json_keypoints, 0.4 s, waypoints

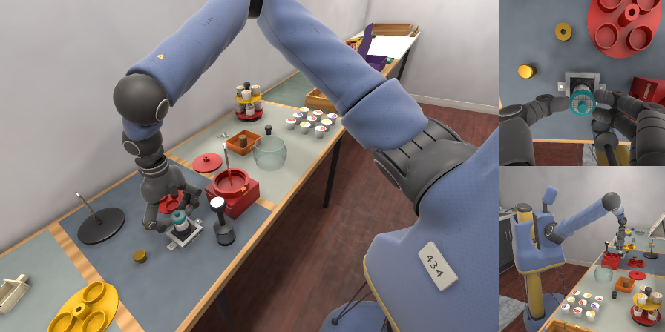R 630 -361 82, 0 -1 -100, -75 -66 0, 35, tips 0 -30 158, 15 27 160, -15 28 159. Base. Camera 465 78 579, -9 -77 -63, -98 18 -8
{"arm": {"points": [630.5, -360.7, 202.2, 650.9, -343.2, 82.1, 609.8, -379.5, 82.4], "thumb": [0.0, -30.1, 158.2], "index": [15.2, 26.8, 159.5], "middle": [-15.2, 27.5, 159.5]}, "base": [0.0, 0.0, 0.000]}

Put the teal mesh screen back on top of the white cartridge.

{"arm": {"points": [631.2, -361.4, 184.2, 646.0, -348.8, 64.1, 616.0, -375.3, 64.3], "thumb": [0.0, -25.9, 156.8], "index": [15.2, 23.2, 158.4], "middle": [-15.2, 23.9, 158.3]}, "base": [0.0, 0.0, 0.001]}
